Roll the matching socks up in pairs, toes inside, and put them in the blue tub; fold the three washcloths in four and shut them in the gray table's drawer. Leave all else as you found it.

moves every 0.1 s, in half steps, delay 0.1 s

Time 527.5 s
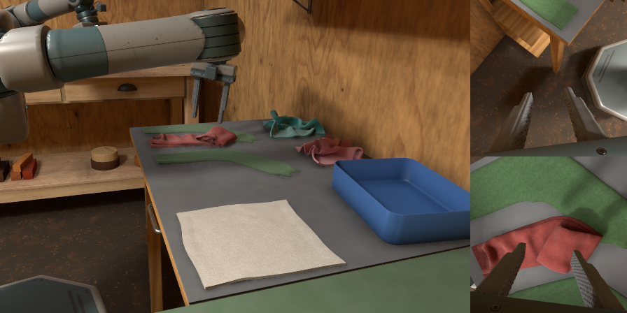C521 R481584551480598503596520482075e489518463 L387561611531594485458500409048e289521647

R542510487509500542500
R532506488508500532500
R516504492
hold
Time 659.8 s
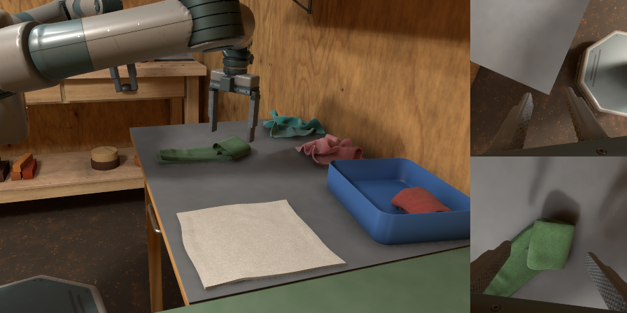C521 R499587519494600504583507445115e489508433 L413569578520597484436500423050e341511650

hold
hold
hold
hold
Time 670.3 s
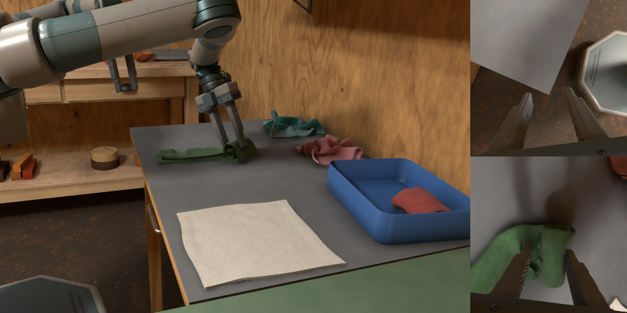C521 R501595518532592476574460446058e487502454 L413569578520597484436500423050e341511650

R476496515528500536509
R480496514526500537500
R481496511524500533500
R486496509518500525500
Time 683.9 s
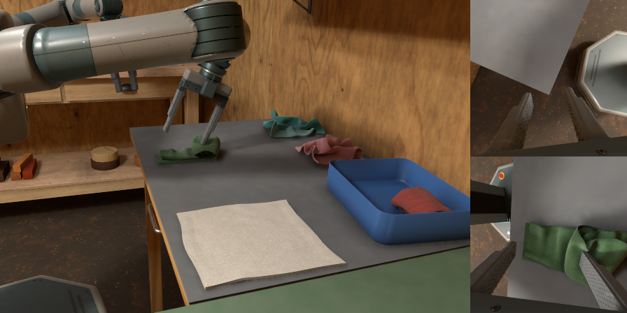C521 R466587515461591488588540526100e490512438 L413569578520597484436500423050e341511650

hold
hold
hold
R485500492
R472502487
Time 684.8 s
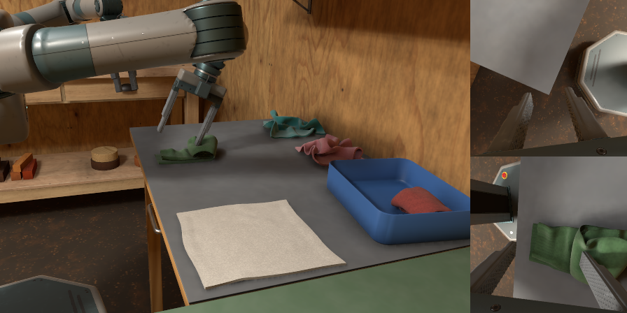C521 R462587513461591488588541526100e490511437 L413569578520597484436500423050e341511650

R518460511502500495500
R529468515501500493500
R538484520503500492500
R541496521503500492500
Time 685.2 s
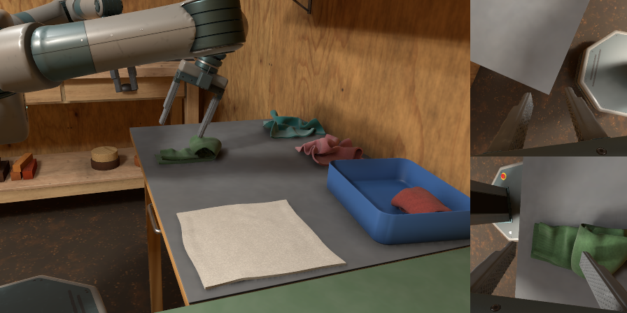C521 R466581515464593489589538527100e489508438 L413569578520597484436500423050e341511650

R531502514503500492500e499492516
R517502508e499494512
R505500502501500497500
hold
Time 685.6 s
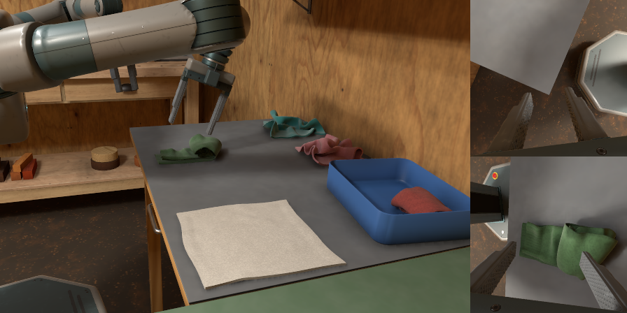C521 R470581518467594490590534527100e489507440 L413569578520597484436500423050e341511650

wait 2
R499498498
hold
R503504501
R511518504
R513532505
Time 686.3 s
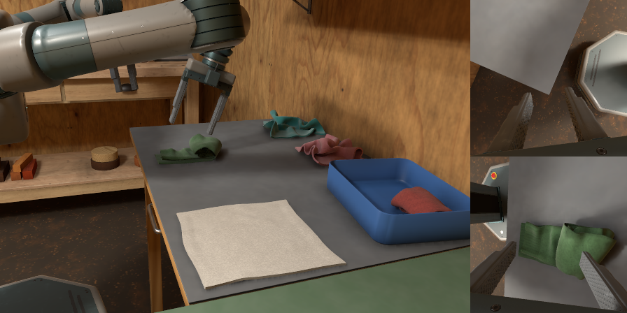C521 R471582518467594490590534527100e489508440 L413569578520597484436500423050e341511650

R511542504
R500538500
R488526492499500503500
R474508488
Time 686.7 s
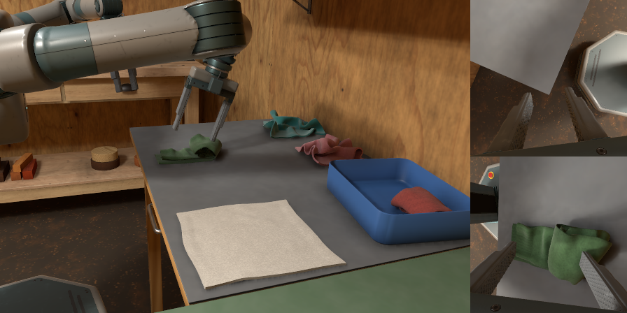C521 R472588519467594490590535527100e490511441 L413569578520597484436500423050e341511650

R464494484498500505500
R456488481499500507500
R453488480497500508500
R452490478497500508500
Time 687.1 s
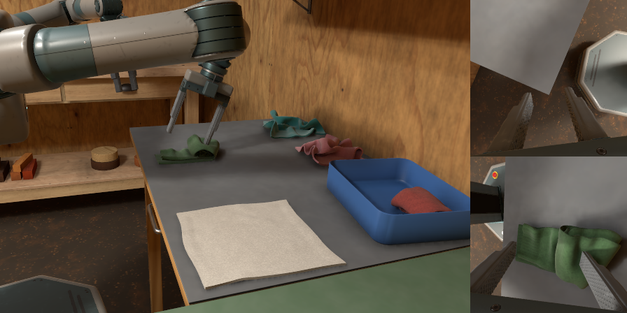C521 R467588516464593489589537527100e490512439 L413569578520597484436500423050e341511650

R453494480e499496489
R455498479e499494487
R455502479
R463502482
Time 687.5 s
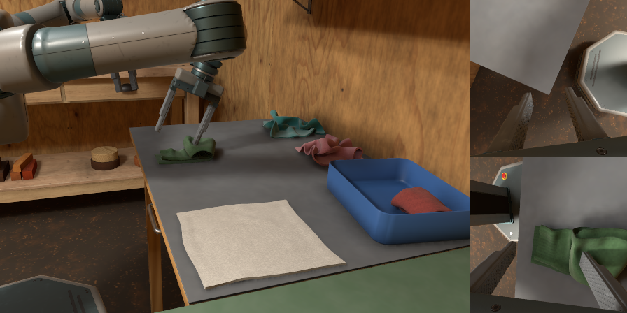C521 R459587513462592488588540526100e490511437 L413569578520597484436500423050e341511650

R475502489501500502500
R489500494
hold
hold
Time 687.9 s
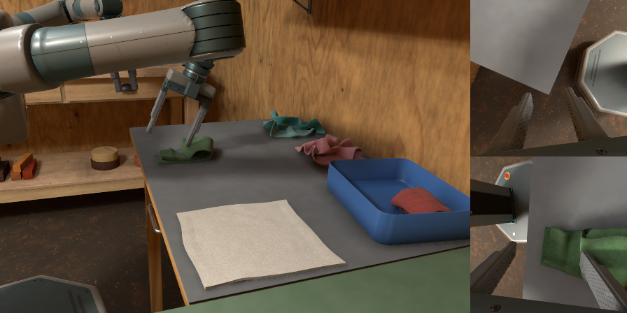C521 R456588511461591488588540526100e490511436 L413569578520597484436500423050e341511650

hold
R500484500500500496500
R506470504502500490507
R520464510505500482500
R536470516507500477513
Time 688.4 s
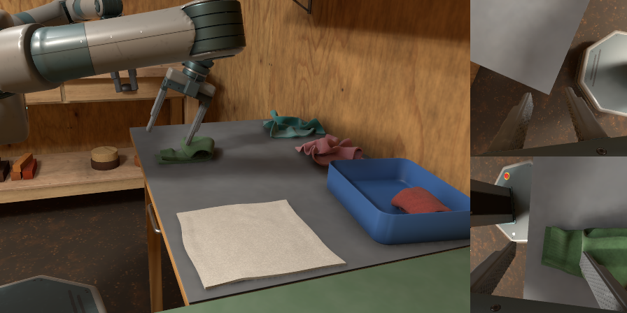C521 R456585512464593489589538527107e489508435 L413569578520597484436500423050e341511650

R549482521508500474500
R557492522510500473504
R559502523508500474500
R561512522508500474505e499492512
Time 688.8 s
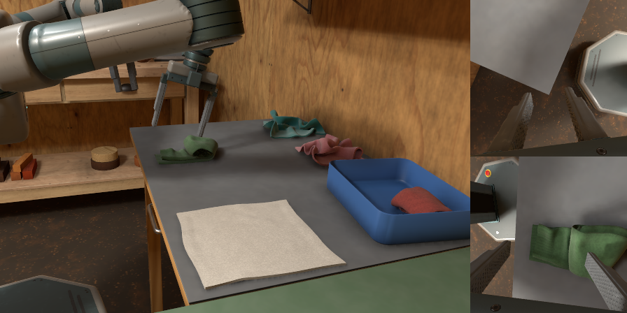C521 R464582515477597493593524528117e488505436 L413569578520597484436500423050e341511650

R563526522507500477500e501498511
R561532518506500480500
R545526512504500485500
hold
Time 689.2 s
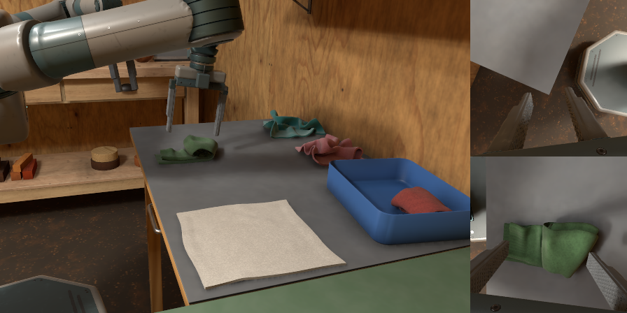C521 R474586519489599497595511529122e488505437 L413569578520597484436500423050e341511650

hold
hold
hold
hold
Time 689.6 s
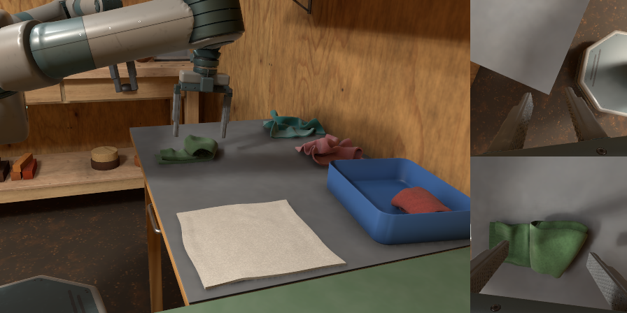C521 R476588519492600497595509529122e488505438 L413569578520597484436500423050e341511650

R506518499
R513536499499500503496
R513550499500500504500
R511552499500500504492
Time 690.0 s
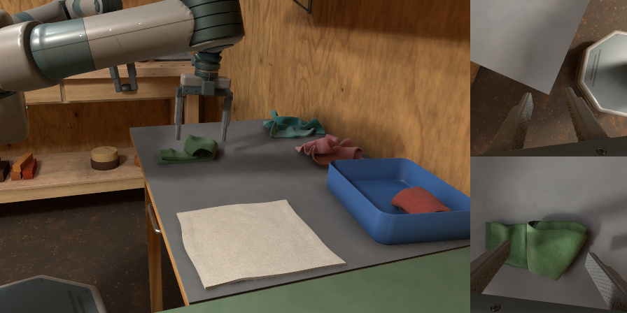C521 R478592520491600497595510529118e489508438 L413569578520597484436500423050e341511650

R504540498
R499524498501500502490
R495510498
R492502497500500500490
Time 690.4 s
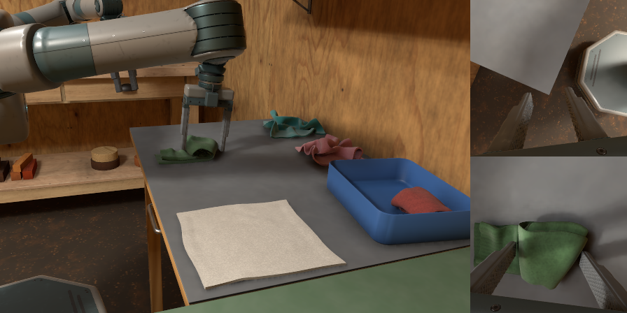C521 R478598519489599497595511529100e490511438 L413569578520597484436500423050e341511650

R492500497
R489498496500500500490
R487496495
R486496493500500500490
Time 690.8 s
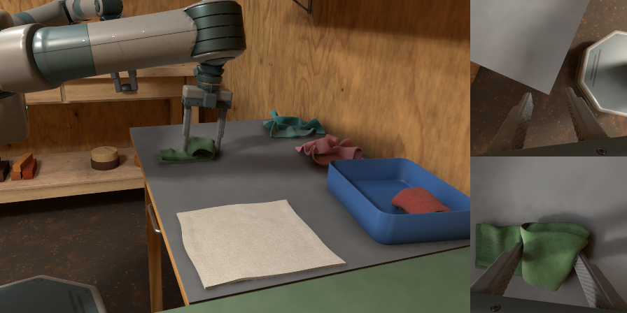C521 R477598519489599497595511529080e490511438 L413569578520597484436500423050e341511650

R487496495
R487496495501500497490
R489496496502500495500
R489496496503500492490
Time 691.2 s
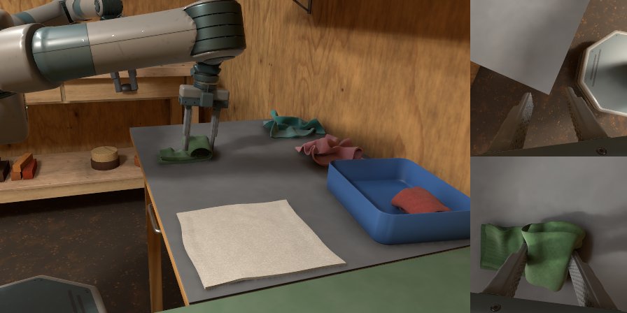C521 R475597519490600497595510529060e490511438 L413569578520597484436500423050e341511650

R491496495504500489500
R489496494504500489490
R489494496503500488500
R489494494503500488490e496484502
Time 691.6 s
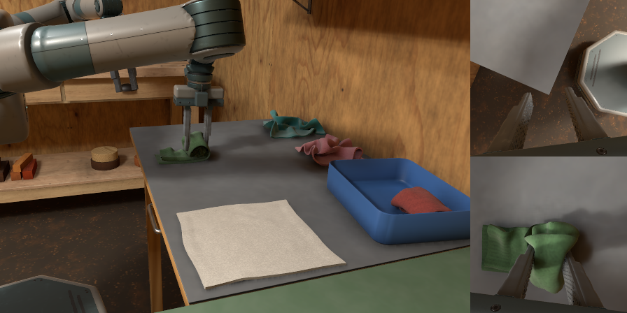C521 R474597518496600499596504529040e489509437 L413569578520597484436500423050e341511650

R489494496503500488500e497486503
R489494494503500488500e497484499
R489496494505500482500
R491496495508500474500
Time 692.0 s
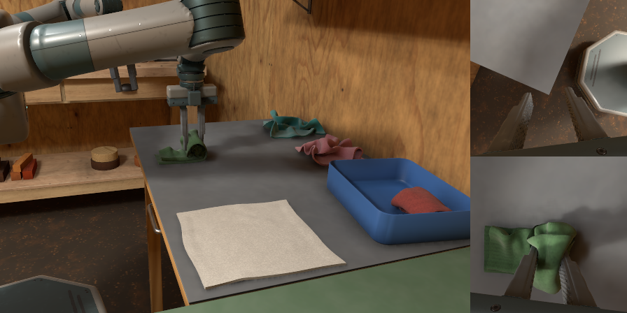C521 R472596517504600501596496529031e489506437 L413569578520597484436500423050e341511650

R491494495510500469500
R490494493511500466500
R490494493510500465500
R488494492510500465496
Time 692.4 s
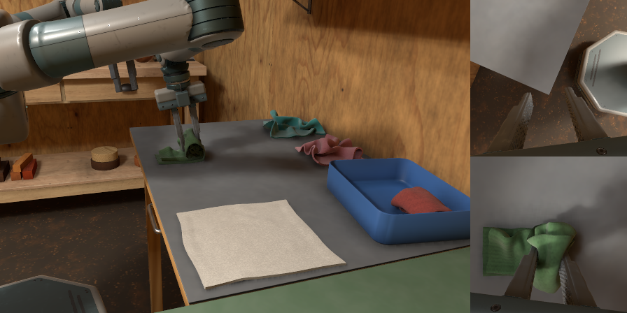C521 R471596517522597507593477528031e488504438 L413569578520597484436500423050e341511650

R487492495510500465500
R487492495511500466500e498490538
R489494496509500476500
hold
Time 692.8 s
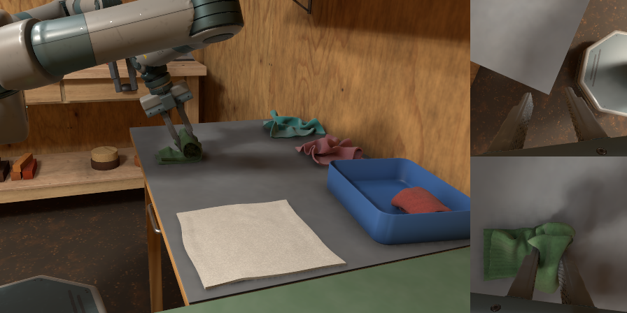C521 R469595516540591512587458526027e488502444 L413569578520597484436500423050e341511650

hold
hold
hold
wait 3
R494496496496500511507
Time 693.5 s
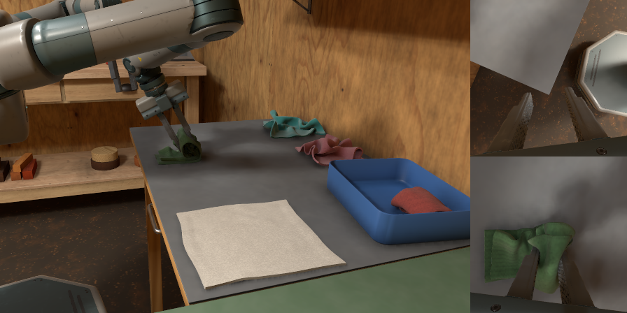C521 R469595516542590513586456526027e488502444 L413569578520597484436500423050e341511650

R489492494494500520514
R486488493491500528500
R481488493490500531509
R480490494490500531500
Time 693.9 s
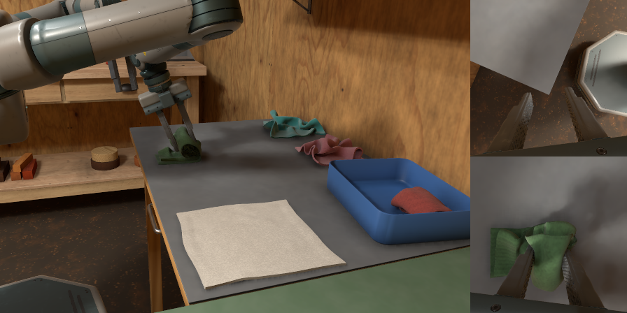C521 R467593515530595508591469527050e487501440 L413569578520597484436500423050e341511650

R478490495492500530511
R477492493493500528500
R476494491494500525511
R473494490493500523500e501504493
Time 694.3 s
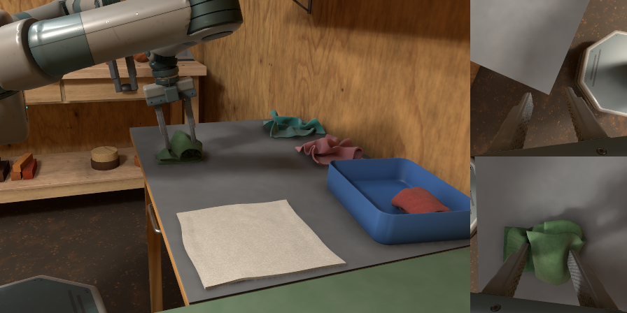C521 R463592514514599504595485528072e487502437 L413569578520597484436500423050e341511650

R471494489493500523511e501502493
R469494490493500523500
R468492488493500523509
R466490489492500526500
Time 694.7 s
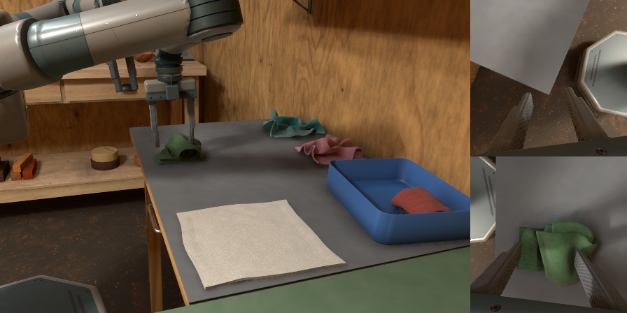C521 R459591513501600500596499529092e488502436 L413569578520597484436500423050e341511650

R463490486493500528508
R460488485492500530500
R460486485492500530500
R471488489
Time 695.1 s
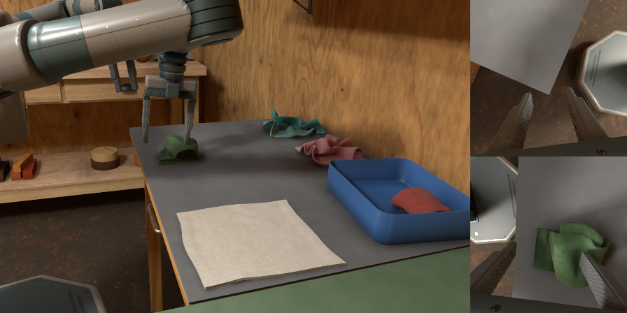C521 R453590511485599496595515528100e488504435 L413569578520597484436500423050e341511650

R484492494497500512500
hold
hold
hold
